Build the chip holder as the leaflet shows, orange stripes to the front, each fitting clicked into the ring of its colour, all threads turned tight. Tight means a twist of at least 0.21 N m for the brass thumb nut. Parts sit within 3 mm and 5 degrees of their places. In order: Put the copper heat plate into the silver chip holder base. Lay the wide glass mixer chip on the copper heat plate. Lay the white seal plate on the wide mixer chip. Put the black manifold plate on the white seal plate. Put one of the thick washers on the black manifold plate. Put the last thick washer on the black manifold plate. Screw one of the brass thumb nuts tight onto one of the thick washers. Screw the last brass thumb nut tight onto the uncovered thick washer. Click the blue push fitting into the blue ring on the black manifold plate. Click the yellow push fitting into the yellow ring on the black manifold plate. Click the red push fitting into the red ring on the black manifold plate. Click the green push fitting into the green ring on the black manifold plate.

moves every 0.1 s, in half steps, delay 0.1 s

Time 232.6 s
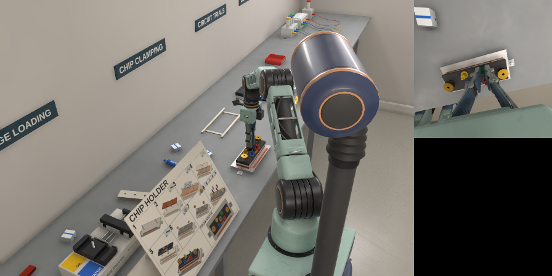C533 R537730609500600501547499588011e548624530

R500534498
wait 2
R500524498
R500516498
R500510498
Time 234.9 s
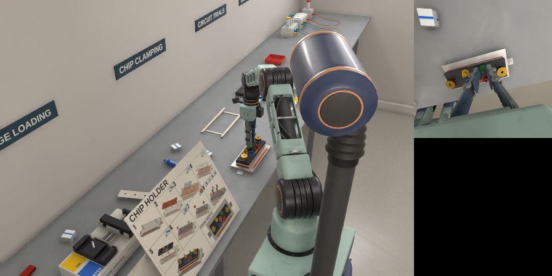C533 R537726609501600500547500588020e547623529

hold
hold
R500500500500500500480
hold
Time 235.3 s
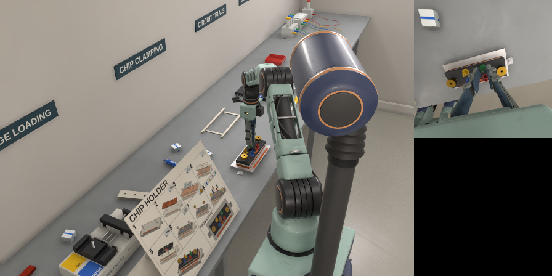C533 R537726609501600500547500588020e547622528

hold
hold
hold
hold
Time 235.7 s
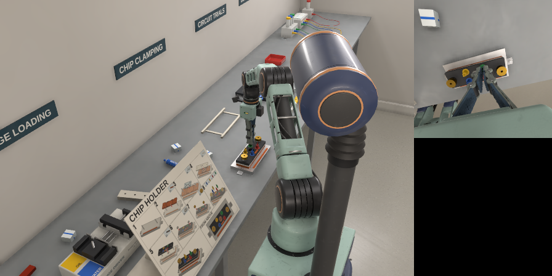C533 R537726609501600500547500588004e547622528

hold
hold
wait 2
R500510500
R500520500
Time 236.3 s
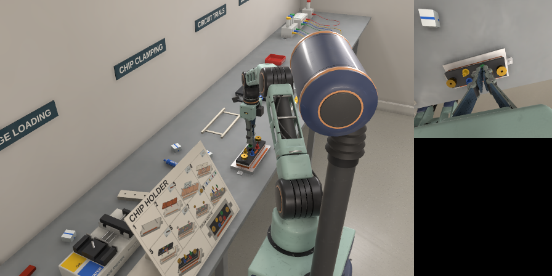C533 R537726609501600500547500588003e547622528

R500526500
R500532500498500500500
R498536500
R498538498
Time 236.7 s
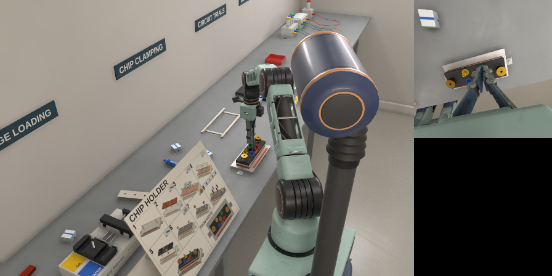C533 R537726609501600501547499588003e547623529

R500538498
hold
hold
R500528500
R500518500
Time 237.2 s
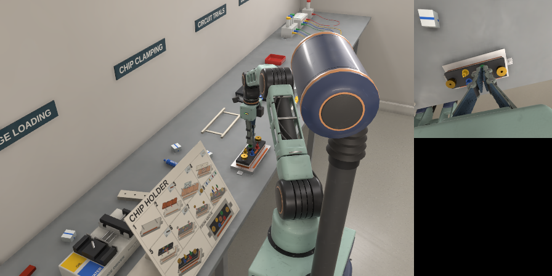C533 R537726609500600501547499588003e548623529

R500510500
R500504500
R500500500
R500496500
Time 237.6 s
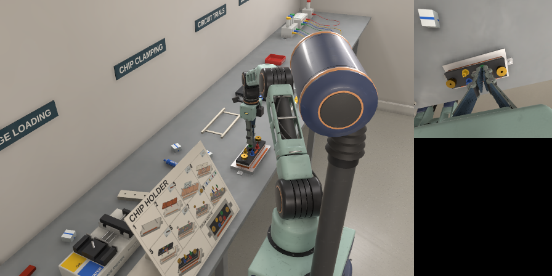C533 R537726609500600500547500588003e548623528

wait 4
R500494500
R500492500
hold
hold
R500494500500500500518
R500496500
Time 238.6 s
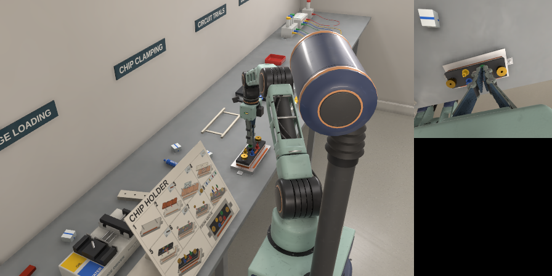C533 R537726609501600500547500588003e548623528

hold
hold
hold
hold
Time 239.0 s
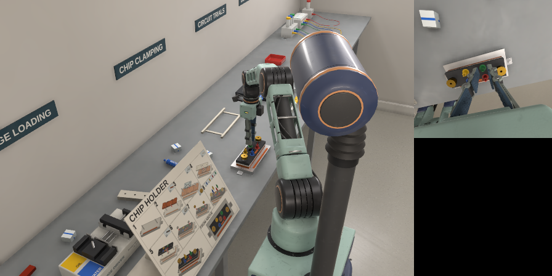C533 R537725609500600500547500588024e548622528

hold
hold
R500502500
R500506500
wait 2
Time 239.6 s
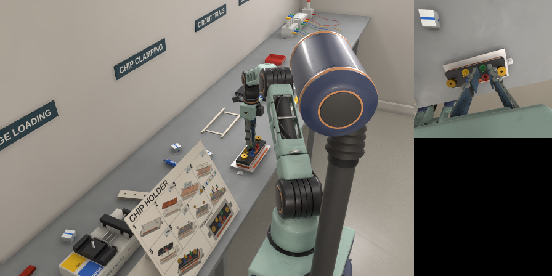C533 R537726609501600500547500588024e548623529

hold
R500476500
R500450498
R501426492
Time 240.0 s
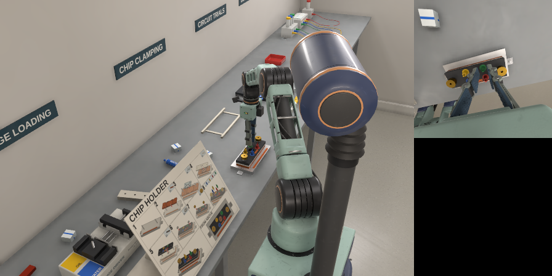C533 R537725609501600500547500588024e548622528

R502420482500500500540
R503424468500500500540
R504434455500500500540
R504448457500500500540
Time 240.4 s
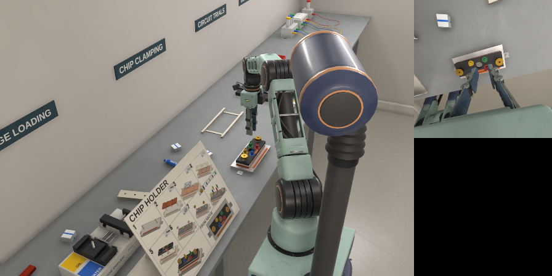C533 R538708605500600500547500588033e548613521

R503464468498500500540
R502482482498500500531
hold
hold
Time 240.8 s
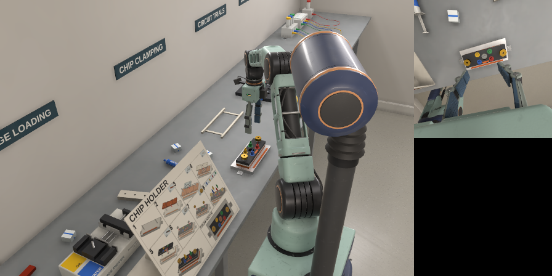C533 R538700598500600500547499588088e549605514

hold
hold
hold
hold
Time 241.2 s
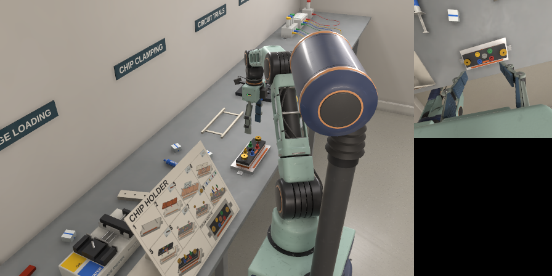C533 R539700598500600500547500588090e549605514

hold
hold
hold
hold
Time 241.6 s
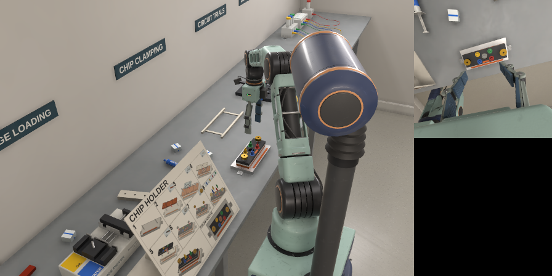C533 R539700598500600500547500588090e549605514

hold
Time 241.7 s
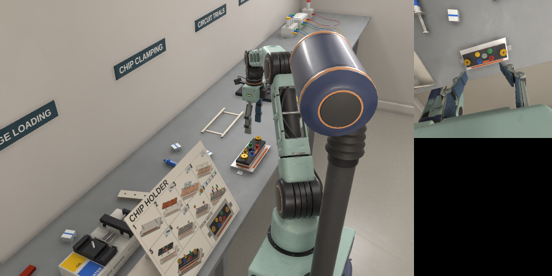C533 R539700598500600500547500588090e549605514

hold
hold
hold
hold
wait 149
done
